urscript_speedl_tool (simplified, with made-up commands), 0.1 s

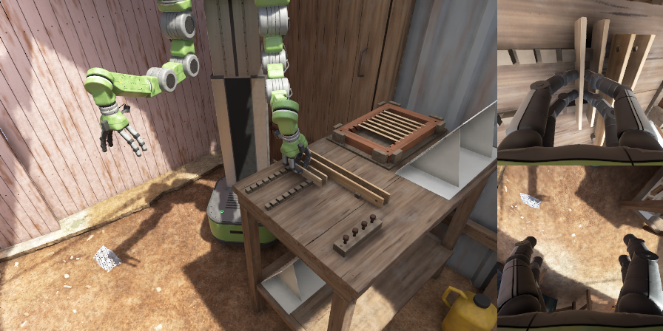R -502 582 948, 0 100 0, 96 0 -29, 126, tips 18 -74 147, 18 74 147, -18 74 147, -18 -74 147. L 138 685 913, 21 96 16, 77 -26 58, 4, tips 18 11 146, 18 -9 147, -18 -9 147, -18 11 147. Base. Camera 722, -4 59 81, 100 7 0

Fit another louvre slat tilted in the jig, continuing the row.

right: speedl(in_tool([0.000, 0.000, 0.000, 0.00, 0.00, 0.00]), a=5)
right: rq_move(0)
right: set_thumb([0.000, 0.000, 0.000])
right: set_index([0.000, 0.000, 0.000])
right: set_middle([0.000, 0.000, 0.000])
right: set_ring([0.000, 0.000, 0.000])
left: speedl(in_tool([0.003, -0.002, -0.007, 0.00, 0.00, 0.00]), a=5)
left: rq_move(255)
left: set_thumb([0.000, -0.065, -0.049])
left: set_index([0.000, 0.086, -0.080])
left: set_middle([0.000, 0.081, -0.080])
left: set_ring([0.000, -0.087, -0.079])
set_base([0.000, 0.000, 0.00])
